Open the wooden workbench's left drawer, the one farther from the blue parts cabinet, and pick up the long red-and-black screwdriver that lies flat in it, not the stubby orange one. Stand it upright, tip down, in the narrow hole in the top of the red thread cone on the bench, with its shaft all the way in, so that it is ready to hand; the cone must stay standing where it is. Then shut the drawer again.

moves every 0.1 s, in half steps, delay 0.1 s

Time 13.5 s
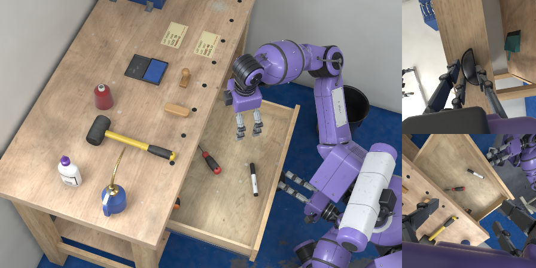C559 R548849479502600500524499403128e613822517 L600939467420500560500600501033e619954352

R493558508497536504500e515524522
R492558511497536504500e512526521
R492558511498534505500e511530522
R492556511498536505500e512526521
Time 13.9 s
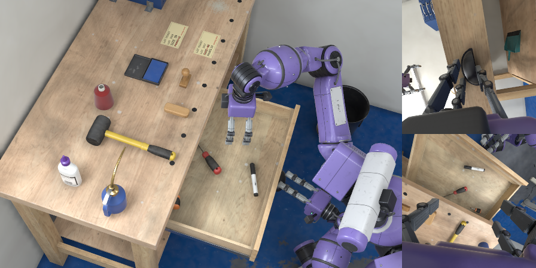C559 R546862481498600498496498400128e615829523 L600939467420500560500600501033e619954352

R493556508498536505500e512526519
R491558509498536505500e508532521
R492560511498534505460e506534522
R492558511498534505460e511528517
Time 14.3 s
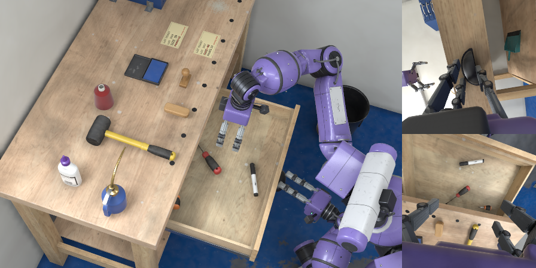C559 R544875483493600498469496405128e617835527 L600939467420500560500600501033e619954352

R494558510498536505460e509526513
R494558510498536505500e511524513
R492558511498536505460e508524512
R491560509498534505460e509516509
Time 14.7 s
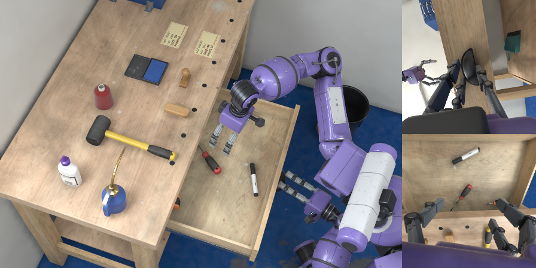C559 R542889486489599499445493417104e620841531 L600939467420500560500600501033e619954352

R491564509498532505466e511504504
R491572509497530504500e509496500
R492582506497526504500e504496498
R491588504500522504500e495498498
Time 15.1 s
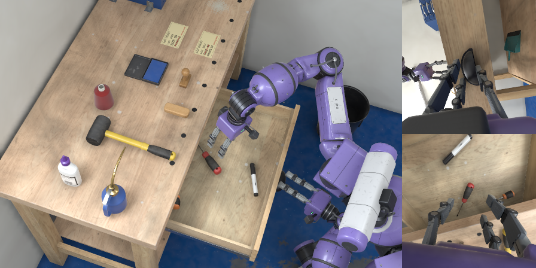C559 R540903488486599500426489434064e621843532 L600939467420499560500600501033e619954352

R493586504499518503500
R495566503499512503500
R496542502499508503500
R497518499
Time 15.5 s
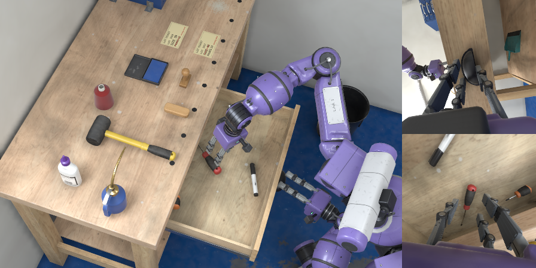C559 R539921489484599502417487445054e619842531 L600939467420499560500600501033e619954352

hold
hold
hold
hold
R497510499
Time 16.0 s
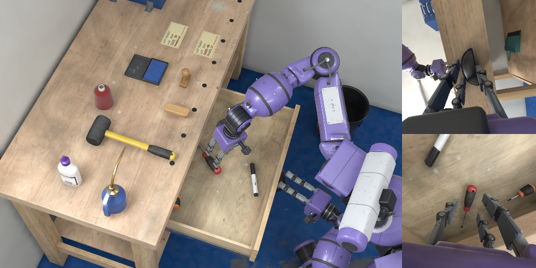C559 R538923489483599502417487446054e618842531 L600939467420499560500600501033e619954352

R495524498
R491546495
R488562495e471510501
R489560496
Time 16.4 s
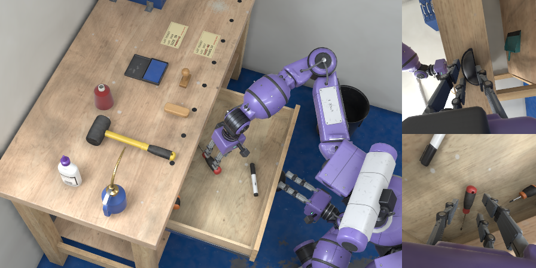C559 R537929489483599502417487446054e615842531 L600939467420499560500600501033e619954352

R490550498
R493540499
R495532498
R497520499
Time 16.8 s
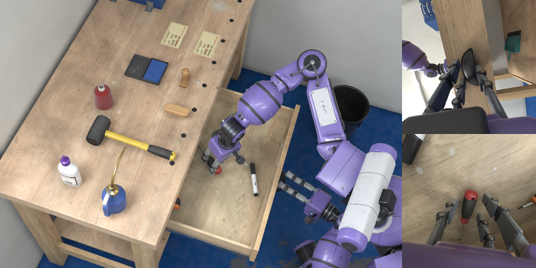C559 R535940488484599502417487446054e609844530 L600939467420499560500600501033e618954352

R500512500
hold
R499502498
R499500498500498500460
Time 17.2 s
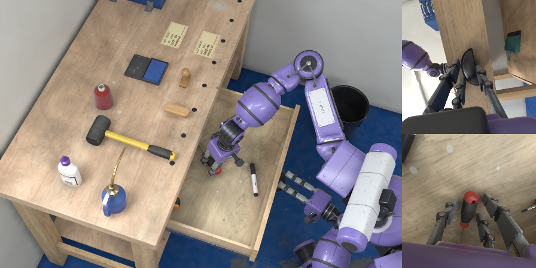C559 R534944488483599502417487446054e607844530 L600939467420499561500600501033e618954352

R500500500500498500460
R500498500500500500460
hold
hold
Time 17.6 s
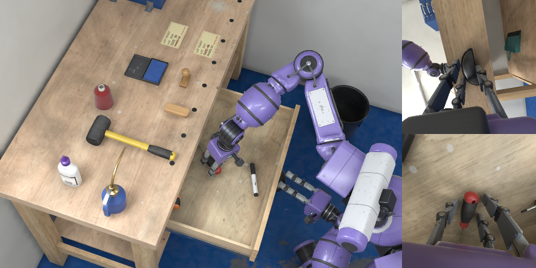C559 R534944488483599501417487446054e607844530 L600939467420499561500600501033e618954352

R500500500500500500460
R499500498501500502490
R499500498501500502490
R502500499500500500490
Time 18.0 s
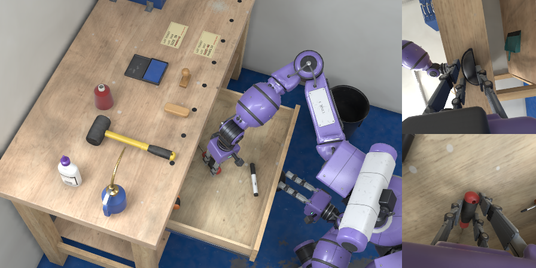C559 R534944488483598502417486446032e607844530 L600939467420499561500600501033e618954352

hold
R500500500
hold
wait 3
R504486498500502500500
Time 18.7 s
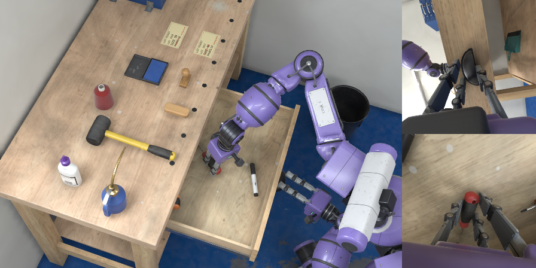C559 R534944488483599502417486446032e607844529 L600939467420499561500600501033e618954352

R509472496500504500500
R513468491498516501500e520498504
R516470488497528499500e515500504
R518474487497534499500e510498502
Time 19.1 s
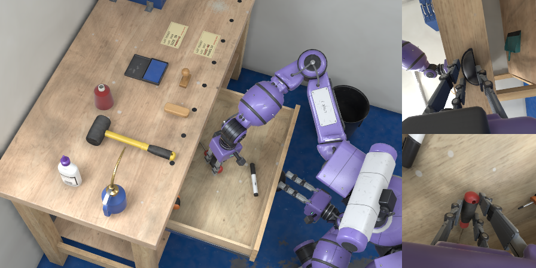C559 R536939487483598502414486451032e610844530 L600939467420499561500600501033e618954352

R519474488497536499500e509496500
R519470488497538499500e511494499
R516466492496538497500e513496500
R508452503495536498500e521496501
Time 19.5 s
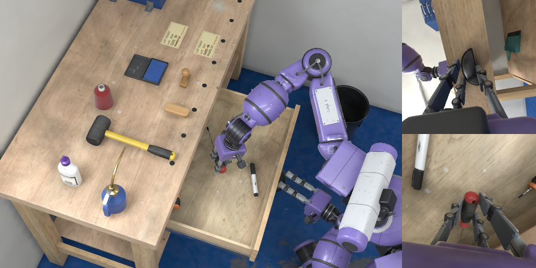C559 R540933485484599504404486477032e613843530 L600939467420499561500600501033e618953352

R501434515494536501500e530494503
R494422525494538501500e532494502
R489418528494538501500e527494500
R482418527492536502500e518496500
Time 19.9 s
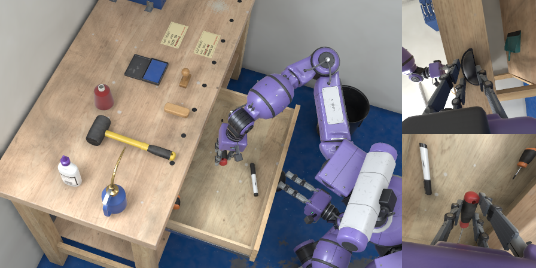C559 R541920488485599504401485505032e619841531 L600939467420499561500600501033e618954352

R473418527491534504500e509498500
R460420524490532507500e497498499
R447422519489530510500e483500497
R433424517486530512500
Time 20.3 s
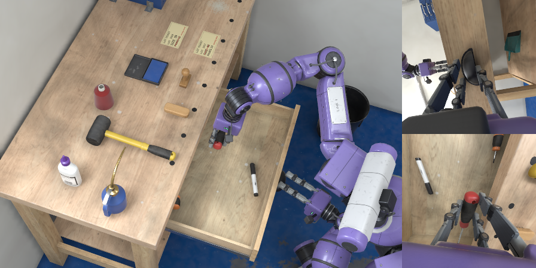C559 R535902493483599501407484532032e621841531 L600939467420499561500600501033e618954352

R427426518485528514500
R424426517487528515500
R423424516487528515500
R421424517486528518500
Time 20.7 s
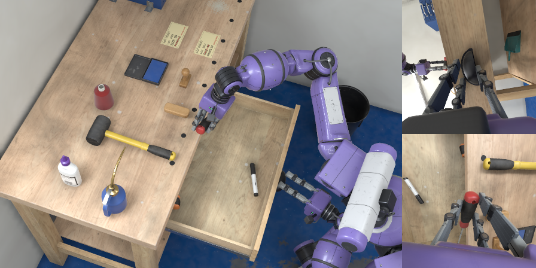C559 R520885498474596494418481554032e614841530 L600939467420499561500600501033e618954352

R422426518486530518500e452510493
R424424517486530516500
R421424517486528516500
R421424517486528518500
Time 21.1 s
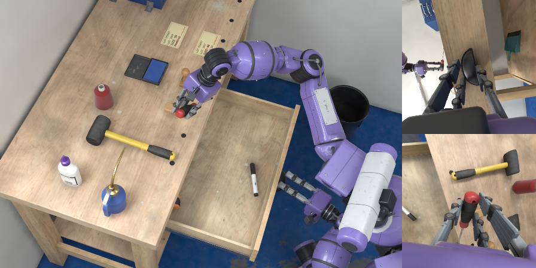C559 R503868502461592491434480573032e603843527 L600939467420499561500600501033e618954352

R421424517486528518500
R421422517486530518500
R421424517489530519500
R422432518490528521500
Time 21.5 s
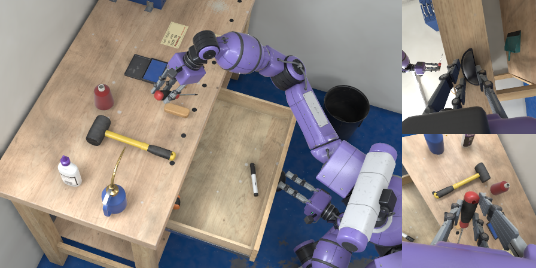C559 R486851506449586490453483587032e586846522 L600939467420499561500600501033e618954352

R426442521488528521500
R432450520489526523500
R438454519493524526500e474500475
R448466521495522527500
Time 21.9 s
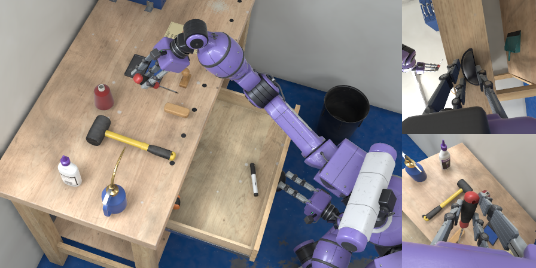C559 R471839510436577492474487596032e566855510 L600939467420499561500600501033e618954352

R457476521497518526500
R463482516499516525500e493524504
R469486513498512523500e474548488
R471494514499512521500e470554484
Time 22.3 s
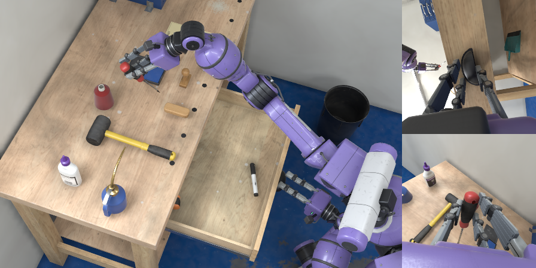C559 R461834514423564500490488599032e565856509 L600939467421499561500600501033e618954352

R474494520499512521500e471552481
R468492520499514525500e468558476
R460494522497518530500e463564465
R454492525496522533500e461564457
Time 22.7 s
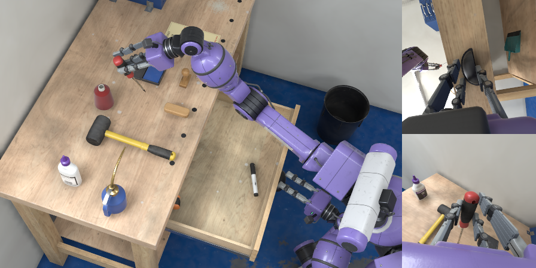C559 R454833519414550505500489599032e559868505 L600939467421499561500600501033e618954352

R456490528496522533500e466558454
R451496531498520532500e467548451
R442504535502518530500e469540446
R443510533503516525500e473526451
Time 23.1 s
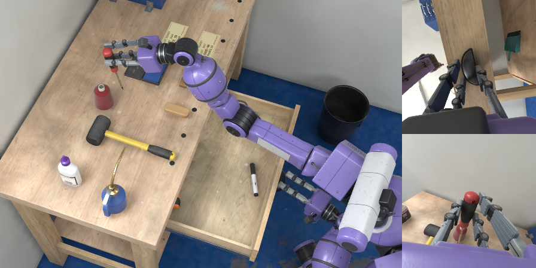C559 R444833525406529517516495599032e551880496 L600939467421499561500600501033e618954352

R453510527503512519500e479510461
R472502516e489498477
hold
R501492497
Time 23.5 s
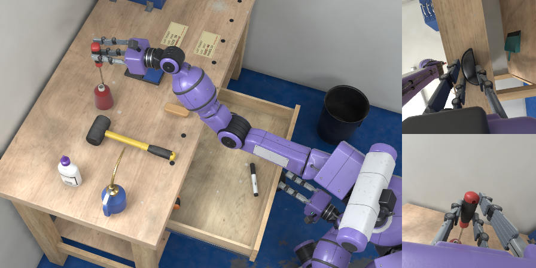C559 R434836532404517524524497597032e547883488 L600939467421499561500600501033e618954352

R501494497501502502500
hold
hold
hold
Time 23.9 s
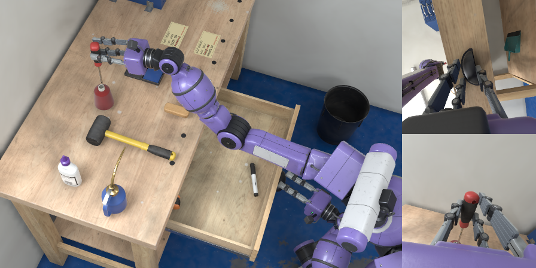C559 R434836532405517525525497597032e547883487 L600939467421499561500600501033e618954352

R502498499
hold
R499498498
R498498496e495496489
R497498495e492496484
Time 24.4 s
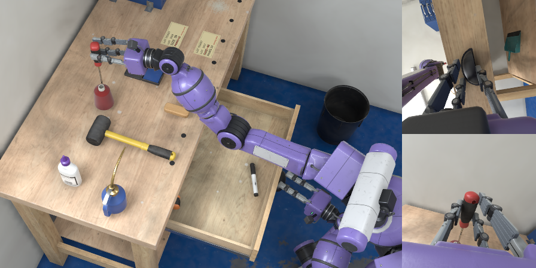C559 R434835532405516525525497597032e547883487 L600939467421500561500600501033e618954352

R496498493e492496484
R497504495500500500500e492500484
R498506496e493504486
R499508498e494506487
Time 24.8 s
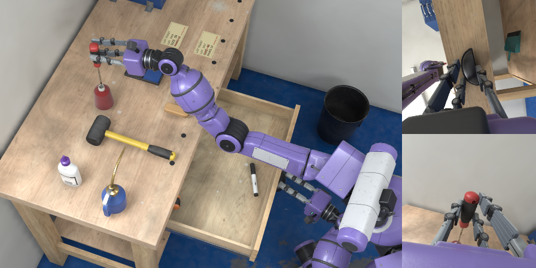C559 R433836531405516525525497597032e545883484 L600939467421499561500600501033e618953352

R499510498e496508487
R500508500e496506488
R500508500e496504487
R498512496e494504483
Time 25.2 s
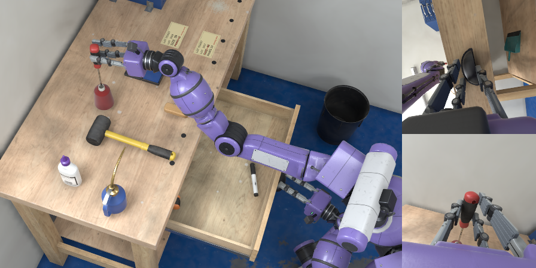C559 R433837531404516525525497597032e544884481 L600939467421500561500600501033e618954352

R498500501e502496504 L500500500500500500500
R496500502e504494513
hold
hold
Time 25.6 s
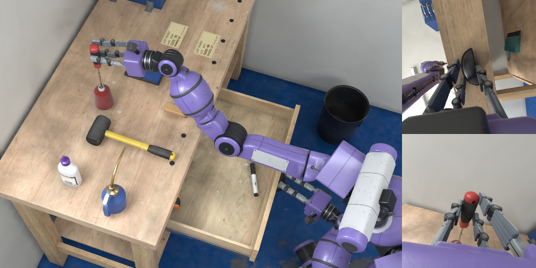C559 R433837531405516525525497597032e544884481 L600939467421499561500600501033e618954352

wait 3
R500498500
R497496499497500499500e495486489
R496494497e494486483
R496496493500500500500e493492481
